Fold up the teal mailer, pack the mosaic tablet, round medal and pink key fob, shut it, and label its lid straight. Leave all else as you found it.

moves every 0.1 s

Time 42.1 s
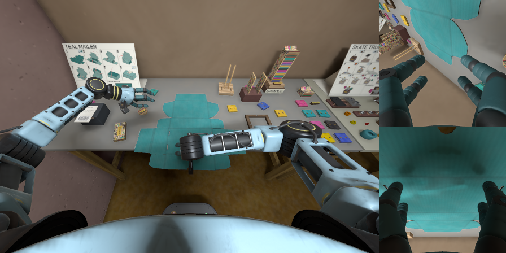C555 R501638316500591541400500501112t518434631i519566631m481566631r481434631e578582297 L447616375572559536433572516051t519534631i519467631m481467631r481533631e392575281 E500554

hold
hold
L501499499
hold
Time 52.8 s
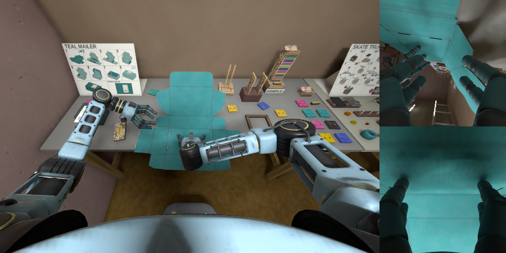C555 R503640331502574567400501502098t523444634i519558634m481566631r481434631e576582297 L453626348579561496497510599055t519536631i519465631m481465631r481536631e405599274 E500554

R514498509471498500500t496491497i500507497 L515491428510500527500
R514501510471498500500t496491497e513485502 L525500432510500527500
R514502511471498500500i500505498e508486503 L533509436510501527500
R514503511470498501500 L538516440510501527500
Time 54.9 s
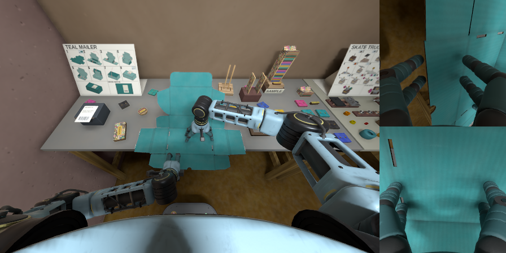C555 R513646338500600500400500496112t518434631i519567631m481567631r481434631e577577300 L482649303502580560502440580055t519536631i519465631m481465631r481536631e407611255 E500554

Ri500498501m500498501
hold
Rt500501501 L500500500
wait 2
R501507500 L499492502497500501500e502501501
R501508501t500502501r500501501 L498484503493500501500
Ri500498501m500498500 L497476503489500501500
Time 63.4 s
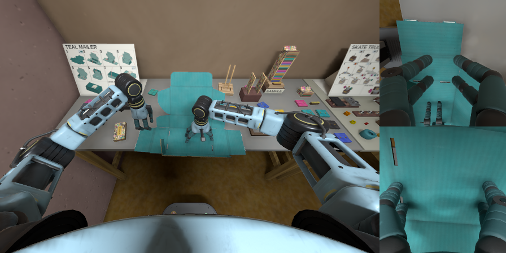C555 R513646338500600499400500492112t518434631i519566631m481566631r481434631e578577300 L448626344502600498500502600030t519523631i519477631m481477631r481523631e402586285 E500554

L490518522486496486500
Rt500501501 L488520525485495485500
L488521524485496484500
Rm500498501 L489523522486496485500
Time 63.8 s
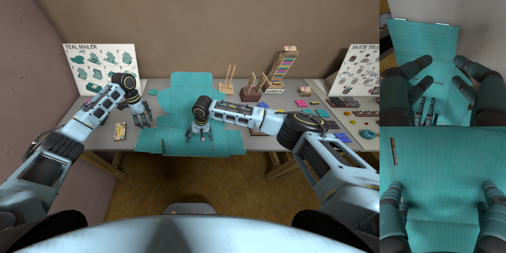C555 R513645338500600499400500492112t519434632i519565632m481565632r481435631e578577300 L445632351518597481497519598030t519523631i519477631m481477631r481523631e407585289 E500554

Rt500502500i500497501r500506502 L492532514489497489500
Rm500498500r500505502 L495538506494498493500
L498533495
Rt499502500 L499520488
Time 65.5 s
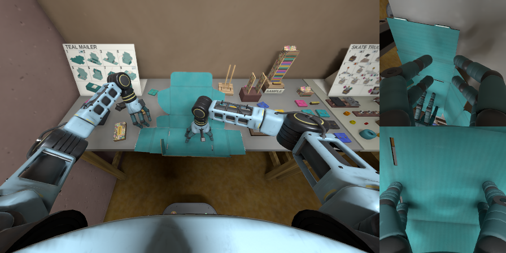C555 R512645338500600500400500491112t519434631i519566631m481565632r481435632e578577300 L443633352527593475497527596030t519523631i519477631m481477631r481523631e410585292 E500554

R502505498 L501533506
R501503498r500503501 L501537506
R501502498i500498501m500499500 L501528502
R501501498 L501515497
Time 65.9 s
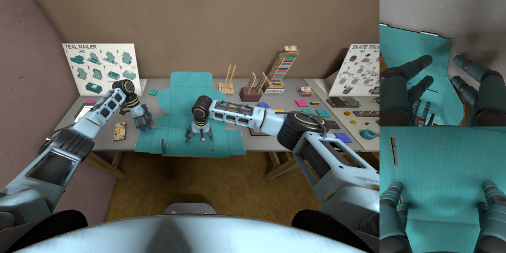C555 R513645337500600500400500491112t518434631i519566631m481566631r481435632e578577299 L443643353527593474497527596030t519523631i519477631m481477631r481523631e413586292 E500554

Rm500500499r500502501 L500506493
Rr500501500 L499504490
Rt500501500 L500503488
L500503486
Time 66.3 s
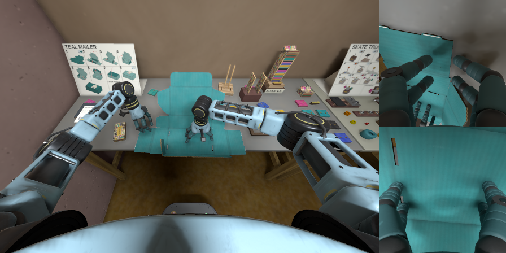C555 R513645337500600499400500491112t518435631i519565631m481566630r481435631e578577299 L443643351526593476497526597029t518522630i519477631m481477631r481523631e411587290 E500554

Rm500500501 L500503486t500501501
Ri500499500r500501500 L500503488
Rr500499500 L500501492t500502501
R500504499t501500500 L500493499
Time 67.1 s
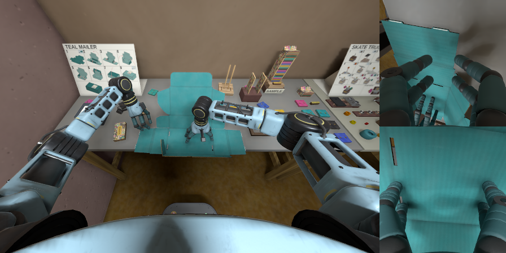C555 R512646337500600500400500491112t519434631i519565631m481566631r481434631e578577300 L443635351527593475497527596031t519524632i519477631m481477631r481523631e409586290 E500554

hold
Rt500501501
hold
Ri500500499
Rm500500499
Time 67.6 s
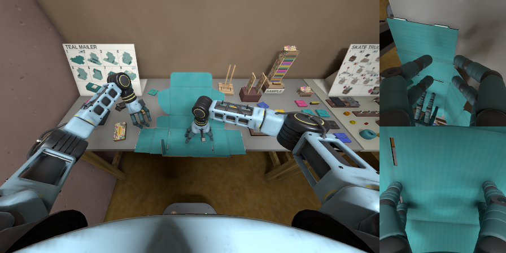C555 R513646337500600500400500491112t519433631i519566632m481566631r481434631e578577300 L443633352527593475497527596030t518523632i519477631m481477631r481523631e410585291 E500554

L501501502500499500500
L503506509501495500500
Rt500502501m500501500 L506512518502490500500
L512519524502487500500
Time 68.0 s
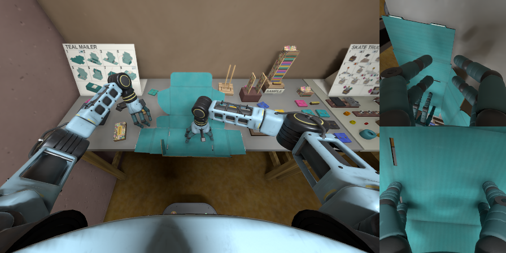C555 R513646337500600500400500491112t519433631i519566631m481566630r481434631e578577300 L443634354528593476494526596030t518523632i519477631m481477631r481523631e411585292 E500554

Rr500501500 L518521525502488500500
L530517518502491500500
Rt500503500 L538509508
L533498491505500499500
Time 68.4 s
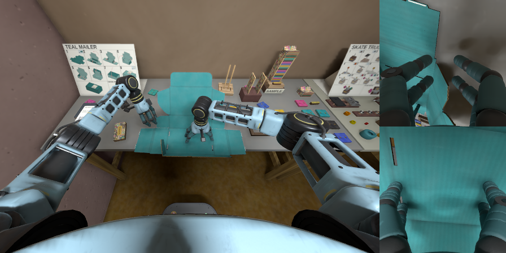C555 R512646337500600500400500491112t519434631i519566631m481566631r481434631e578577300 L451640360530593481483525595030t518523632i519477631m481477631r481523631e419585296 E500554

Ri500500501 L522489476509503497500
Ri500500501m500500501 L510483465512505496500e457518465
L506482460514506496500
Rm500499501 L511487461514507499500
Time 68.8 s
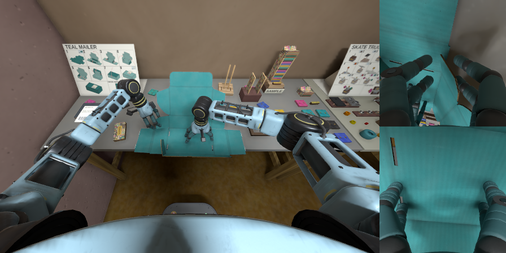C555 R513646337500600500400500491112t519434631i519567631m481567631r481434631e578577300 L456636352532594491487514598030t518523632i519477631m481477631r481525632e409590287 E500554

Rr500500501 L518493464514507502500r500498499
Rt500502502 L524498467514507504500r500497499
Rm500499500 L527502470514507505500
L529504479512507505500r500497499
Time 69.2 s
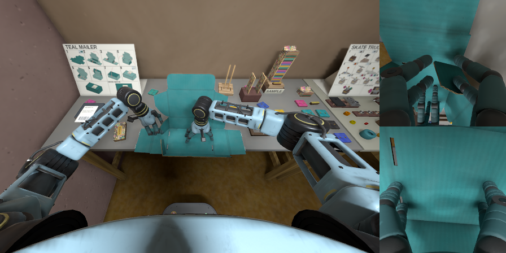C555 R513646337500600500400500491112t519434631i519566631m481566631r481434631e578577300 L462634342529596504494498600030t518523632i519477631m481477631r481525631e402593279 E500554

L530506489510506505500r500496499
L531507497508505504500
Rr500501500 L530509502508503505500
L528510509507502505500
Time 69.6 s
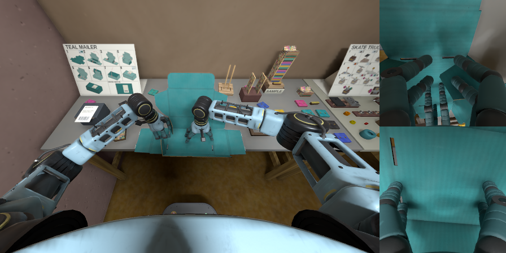C555 R513646338500600500400500491112t519434631i519566631m481566631r481434631e578577300 L471636340524596512500488599030t518523632i519477631m481477631r481521630e405595280 E500554

Rt499502501 L525512517506501505500
L524514523505500504500
Rm500499500 L520512523505499504500r500501500
Rt500503500 L506497510502500501500r500502501
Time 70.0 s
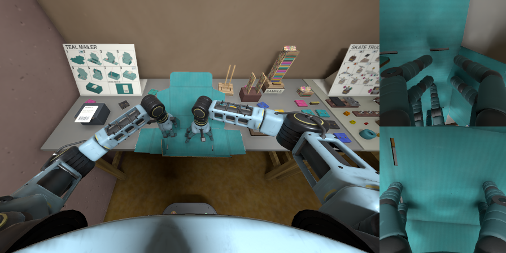C555 R512646338500600500400500491112t518434631i519566631m481566631r481434631e577577300 L478640346520596518501482598030t518523632i519477631m481477631r481520630e412596284 E500554

L489479495499500497500
L474463490496501494500r500503501
L466456490494501492500r500503501
Ri500499500 L467455485493502491500
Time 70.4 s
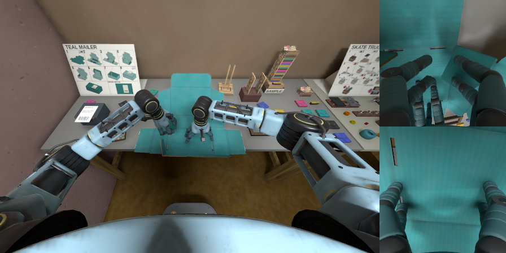C555 R513646338500600500400500491112t518434631i519567631m481566631r481434631e578577300 L473632344524596516501484599030t518523632i519477631m481477631r481522631e407594283 E500554

Rt500502501 L469459475493500490500r500501500
L462473464495492485500
Ri500499500 L451489458497483480500e443491431
L441501455498475475500
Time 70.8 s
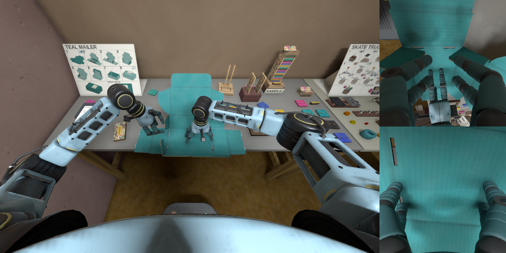C555 R512646337500600500400500491112t518434631i519566631m481566631r481434631e577577300 L462623336537592513493489599030t518523632i519477631m481477631r481523631e394591272 E500554

Rm500498501 L438505455499473474500e434449404
L448507462499476478500e445429421
L461508471499481482500e460420446
Rt500503502 L476509479499485485500e481454459
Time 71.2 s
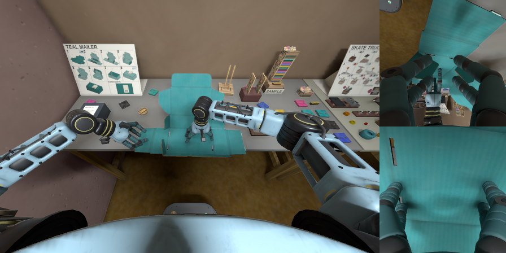C555 R513646338500600500400500491112t518434631i519566631m481566631r481433631e578577300 L445625324554581524464496593030t518523632i519477631m481477631r481523631e376574246 E500554

Rm500499501r500502501 L479511483500486487500e498495456
L475519481500483485500
L464532475499478481500
L459546472499474479500
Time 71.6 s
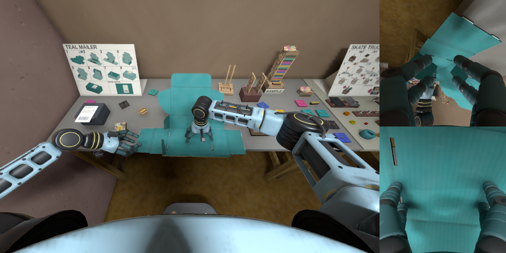C555 R513646338500600500400500491112t519434631i519566631m481566631r481434631e578577300 L438629319562571534449503586030t518523632i519477631m481477631r481523631e377577230 E500554

L461557472499473478500
L473567478499476481500
Ri500500501 L489575486500481486500
Rt500503501r500502501 L506564493500487491500e531534492
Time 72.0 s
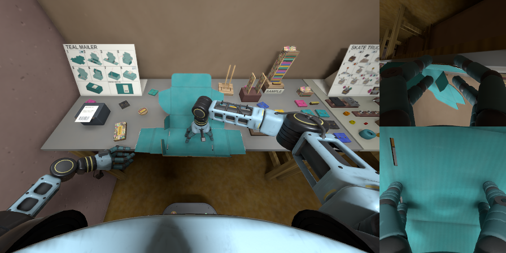C555 R513646338500600500400500491112t519434631i519566631m481566631r481434631e578577300 L428648312565557550431518570030t518523632i519477631m481477631r481523631e391591213 E500554

L520541498
L527518500
Rm500498501 L531504501
L526491502500501501500
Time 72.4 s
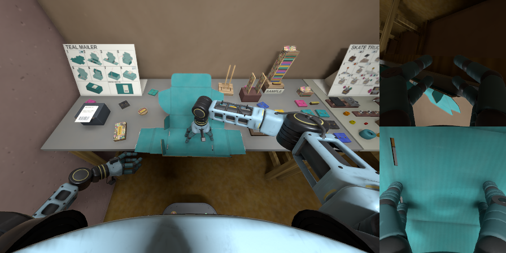C555 R513646338500600500400500491112t519434631i519566631m481566631r481434631e578577300 L434658312564554554427520566030t518523632i519477631m481477631r481523631e395597212 E500554

Ri500499500 L517477502502504502500
L508465503503506503500
L503458503505507504500
L505456504506510505500
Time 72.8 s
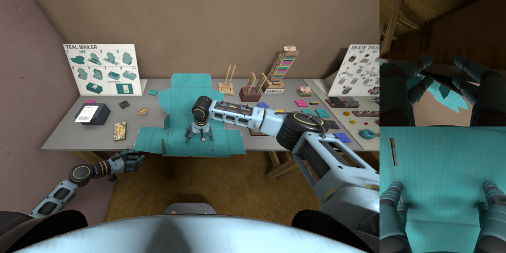C555 R513646338500600500400500491112t519434631i519566631m481566631r481434631e578577300 L438649312565555553430517569030t518523632i519477631m481477631r481523631e392593212 E500554

L509456506507513505500e483484509
L514456507507517505500
Rt500503500m500498500 L517456507508518505500
L521458508507520505500r500499500
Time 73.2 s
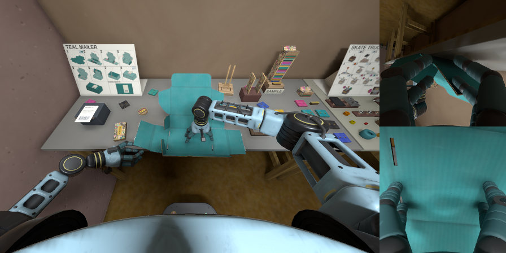C555 R513646338500600500400500491112t519434631i519566631m481566631r481434631e578577300 L441636314570555546441507580030t518523632i519477631m481477631r481523631e387589216 E500554

L526462509505522504500
Rt500503501 L530466510503524504500
Rm500498501 L533468511502524504500
L536473511501524504500
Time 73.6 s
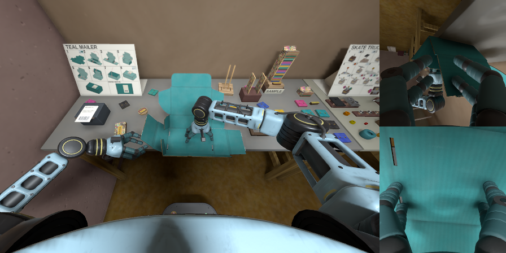C555 R513646338500600500400500491112t519434630i519566631m481566631r481434631e578577300 L450625317577556531461501592030t518523632i519477631m481477631r481523631e382586228 E500554

Rr500503500 L541479512500524504500
L545484513499523504500
Rt500503502r500503501 L548487514499523505500
L551493513500520506500r500501500
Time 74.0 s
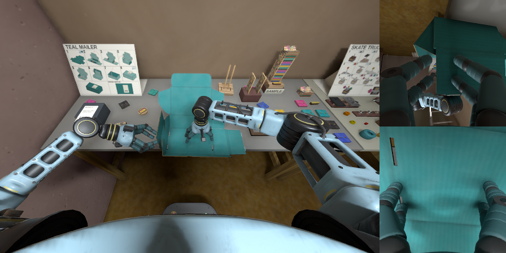C555 R513646338500600500400500491112t519434631i519566631m481566631r481434630e578577300 L463619320580560511485501599030t518523632i519477631m481477631r481522631e383589247 E500554

L553501512500515508500
L555509511500511509500
Rm500497502 L555513510500508510500
L532507508r500502500
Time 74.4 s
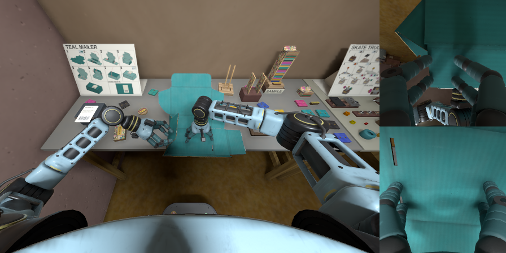C555 R513646338500600500400500491112t519434631i519566631m481566631r481434631e578577300 L479621323575566499500501600030t518523631i519477631m481477631r481522631e393597263 E500554

L496495506
L462486504501500501500
Rm500497501r500503502 L440485503501499499500
Ri500498501 L431491502
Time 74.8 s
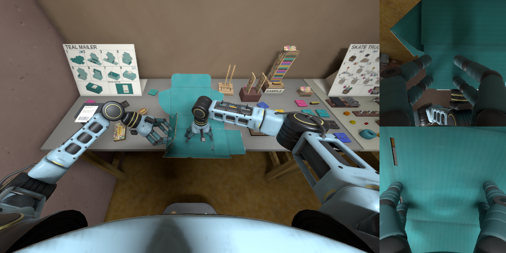C555 R512646338500600500400500491112t519434631i519566631m481566631r481434631e577577300 L473619324573569498502500600030t518523631i519476631m481477631r481524631e391594263 E500554

L428498503500498498500
L428503503500498499500r500499500
L431505504500498501500
L443493504500500508500
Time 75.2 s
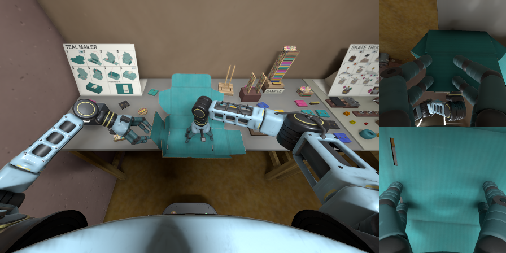C555 R513646338500600500400500491112t519434631i519566631m481566631r481434631e578577300 L452619325574568500500500600030t518523631i519477631m481477631r481523631e383587255 E500554

L461473504500501516500
L488460506500502524500
Rr500504501 L515457509500503528500
L525467509500502524500e514494545
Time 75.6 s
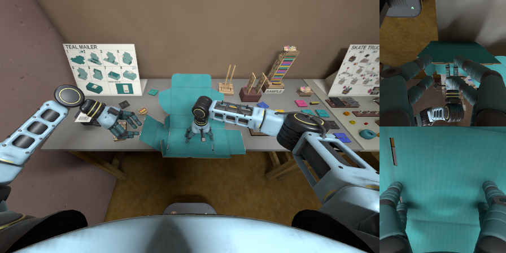C555 R513646338500600500400500491112t519434631i519566631m481566631r481434631e578577300 L444610327559581499502501600030t518523631i519477631m481477631r481523631e382581260 E500554

L521480507501501516500e512496533
Le505495516
Rm500497501
hold
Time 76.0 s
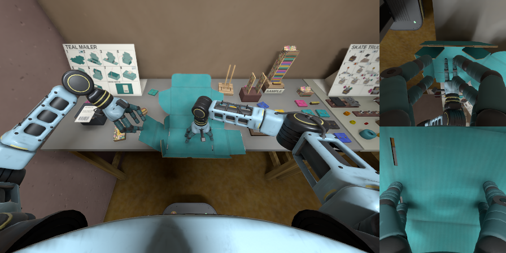C555 R513646338500600500400500491112t519434631i519566631m481566631r481434631e578577300 L448605329547588499503500600030t518523631i519477631m481477631r481523631e384580267 E500554

hold
R501507499i500497500m500496500r500505501 L505500501500500501500i500499500m500499500r500501500
R501500499t500513500i500487500m500487500r500513500 L520501503500500504500t500513499i500487500m500487500r500513500
R501490499500498500500t500512500 L539503506500500509500t500525499i500475500m500475500r500525500
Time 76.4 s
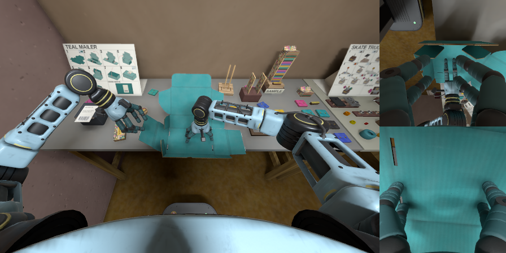C555 R513645337500600499400500491107t519439631i519562631m481562631r481438631e578577300 L451605329545589499503500600043t518530631i519471631m481471631r481529631e385580269 E500554

R504478498501488503500t500512500i500487501m500486501r500513501 L554505508500500513500t500534500i500466500m500466500r500535500
R508467497503477505500t500511500i500488500m500487500r500512500 L562505509500500515500i500473500m500473500
R513462494504469507500t500511500i500488500m500488500r500512500 L564505508501500515500t500514499m500483499
R517464493504464508500t500511500i500489500m500488500r500511500e533481492 L564506508501500515500t500505499i500493499e552497548
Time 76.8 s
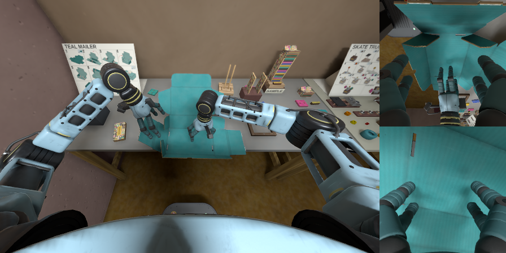C555 R515636336495600502405496468076t519454631i519547631m481546631r481454631e583574298 L468607331531595498503501600102t518560631i519441632m481441631r481558631e397584282 E500554

R524471493504463508500t500511500i500488500m500488500r500512500 L560513507502500515500r500503500e550491543
R531479495504462508500t500511500i500488500m500488500r500512500 L554522507502500516500
R537486495504462509500t500512500i500488500m500488500r500512500 L541536505501500514500
R542491495504462509500t500512500i500488500m500488500r500512500 L527548502501500512500
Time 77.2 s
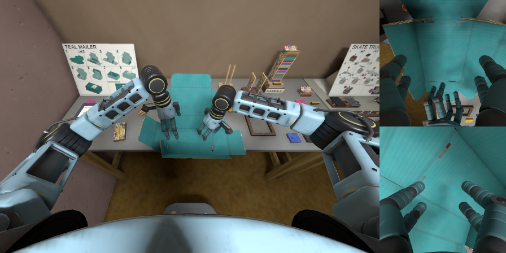C555 R523630334485599502426490433049t519468631i519534631m481533631r481467631e595569294 L484615334515599499503501600105t518561631i519440631m481440631r481561631e413582294 E500554

R544494495504462509500t500511500i500488500m500489500r500512500 L516557500501500510500
R545495495504462508500t500509498i500486497m500486497r500514497 L509561498501500509500
R545495495504462508500t500503500i500496500m500496500r500504500 L507562498501500509500
R545495496505462508500t500508498i500490497m500490497r500510497 L506561498501500509500
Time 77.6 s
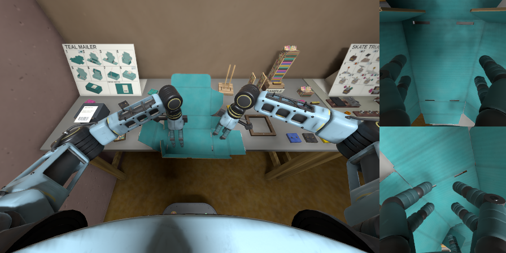C555 R537628333475597498460488409029t519477631i519522630m481521630r481478630e607568284 L487633334504600499503501600105t518561631i519440631m481440631r481561631e419586294 E500554

R545496496505462508500t500499501i500501501m500502501r500499501 L504549499
R543496496504464508500r500498501 L502535499
R531497496503473505500 L500523499
R518498497502484503500 L498518498
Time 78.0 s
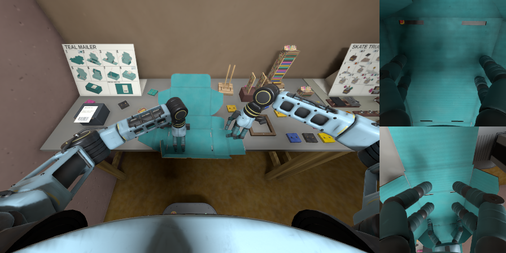C555 R549627332469595493495491401029t519477631i519522631m481522631r481478631e613566277 L488645334500600500503500600105t518561631i519440631m481440631r481561631e423590294 E500554

L498512499
R501499499 L498507499500500500500
hold
hold
hold
